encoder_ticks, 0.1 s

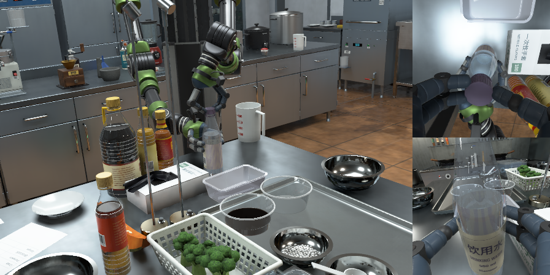R joints -30 27 43 98 -50 -15, 646 233 115, 76 63 -17, 64 -77 0, 53, tips 0 -34 145, 12 36 146, -12 35 146. L joints 6 29 89 29 -94 135, 653 236 219, -5 4 -100, 67 -74 -6, 24, tips 0 20 128, 12 -20 129, -12 -22 130. Torso joints 685. Camera 1930 501 584, -92 -20 -32, -19 98 -6
1703,2352,2532,3163,1480,1878,53,0,-34,145,12,36,146,-12,35,146,2117,2383,3059,2376,974,3586,24,0,20,128,12,-20,129,-12,-22,130,685

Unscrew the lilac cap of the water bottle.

1702,2354,2528,3164,1481,1878,38,0,3,132,12,2,135,-12,2,134,2092,2355,3108,2211,1069,3863,9,0,5,120,12,-8,124,-12,-8,124,685
